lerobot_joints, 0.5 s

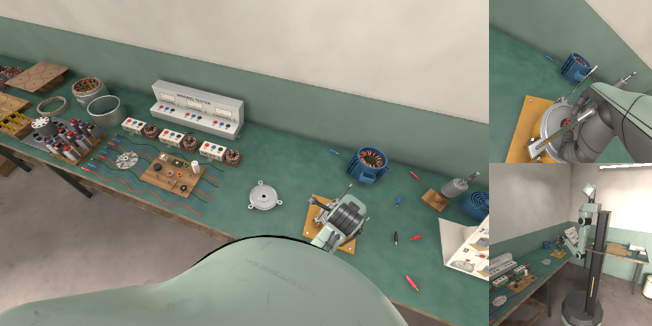R joints 27 -3 118 -2 -76 3, 510 -201 71, 3 -1 -100, 87 -50 3, 19, tips 22 29 129, 23 83 131, 8 52 82, -14 50 72. Torso joints 678. Base. Head 19 54. Camera 99 24 848, 55 19 -81, 33 -94 0
{"j1.pos": 26.8, "j2.pos": -2.8, "j3.pos": 118.2, "j4.pos": -1.5, "j5.pos": -76.4, "j6.pos": 2.9, "grip.pos": 17, "thumb_x.pos": 22.5, "thumb_y.pos": 29.3, "thumb_z.pos": 128.6, "index_x.pos": 23.4, "index_y.pos": 83.0, "index_z.pos": 130.6, "middle_x.pos": 8.3, "middle_y.pos": 52.0, "middle_z.pos": 82.1, "ring_x.pos": -14.1, "ring_y.pos": 50.5, "ring_z.pos": 72.2, "t1.pos": 677.8, "forward.pos": 0.0, "left.pos": 0.0, "turn_left.pos": 0.0, "pan.pos": 19.2, "tilt.pos": 54.4}

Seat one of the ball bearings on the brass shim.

{"j1.pos": 27.4, "j2.pos": -2.1, "j3.pos": 117.5, "j4.pos": -0.9, "j5.pos": -77.6, "j6.pos": 2.5, "grip.pos": 5, "thumb_x.pos": 22.5, "thumb_y.pos": 39.9, "thumb_z.pos": 128.6, "index_x.pos": 23.6, "index_y.pos": 75.5, "index_z.pos": 130.6, "middle_x.pos": 8.3, "middle_y.pos": 52.7, "middle_z.pos": 89.5, "ring_x.pos": -13.1, "ring_y.pos": 48.5, "ring_z.pos": 80.1, "t1.pos": 677.8, "forward.pos": 0.0, "left.pos": 0.0, "turn_left.pos": 0.0, "pan.pos": 19.1, "tilt.pos": 54.4}
